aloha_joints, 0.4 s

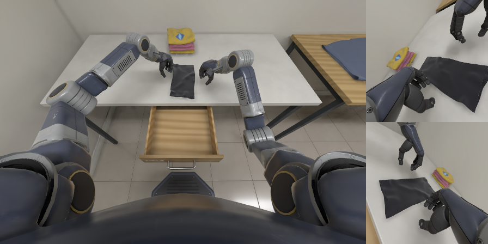R joints 19 47 -32 82 36 -76 -10, 625 -117 889, 13 9 -99, 86 49 16, 34, tips 15 22 125, 21 71 126, 4 71 125, -12 72 122, -28 74 109. L joints 22 78 -73 55 74 -57 -5, 683 88 886, 2 -2 -100, -82 57 -3, 36, tips 15 -21 124, 21 -72 125, 4 -72 125, -13 -72 122, -27 -75 110. Torso joints 501. Base. Head 0 60. Camera 101 0 1345, 50 0 -87, 0 -100 0
[0.383, 1.355, -1.276, 0.967, 1.287, -1.003, -0.095, 0.37, 0.015, -0.021, 0.124, 0.021, -0.072, 0.125, 0.004, -0.072, 0.125, -0.013, -0.072, 0.122, -0.027, -0.075, 0.110, 0.338, 0.823, -0.550, 1.432, 0.626, -1.332, -0.180, 0.36, 0.015, 0.022, 0.125, 0.021, 0.071, 0.126, 0.004, 0.071, 0.125, -0.012, 0.072, 0.122, -0.028, 0.074, 0.109, 0.501, 0.000, 0.000, 0.000, -0.002, 1.048]

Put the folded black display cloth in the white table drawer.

[0.385, 1.355, -1.277, 0.970, 1.286, -1.005, -0.093, 0.37, 0.015, -0.022, 0.124, 0.021, -0.072, 0.125, 0.004, -0.072, 0.126, -0.013, -0.072, 0.122, -0.027, -0.075, 0.110, 0.144, 1.107, -0.538, 0.942, 0.702, -1.270, -0.277, 0.36, 0.015, 0.022, 0.124, 0.021, 0.071, 0.126, 0.004, 0.071, 0.125, -0.012, 0.073, 0.122, -0.028, 0.074, 0.109, 0.501, 0.000, 0.000, 0.000, 0.000, 1.046]
